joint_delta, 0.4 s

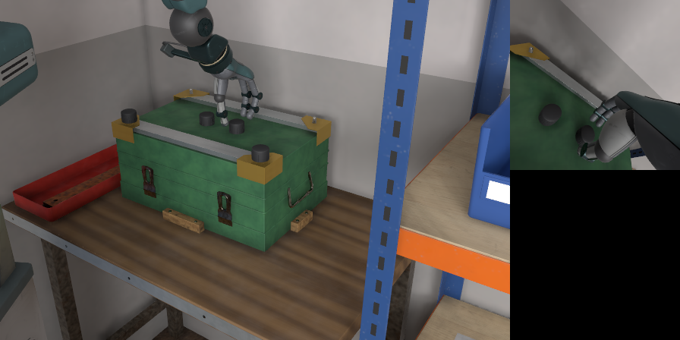R joints 39 54 112 -23 0, 485 -322 205, 0 0 -100, 78 -63 0, 44, tips 15 17 125, 22 76 125, 4 76 125. Torso joints 794. Base. Camera -583 -465 634, 88 9 -46, 9 -100 -1

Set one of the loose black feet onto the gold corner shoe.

R500526487486500501t500500500i500500500m500500500 B500500500
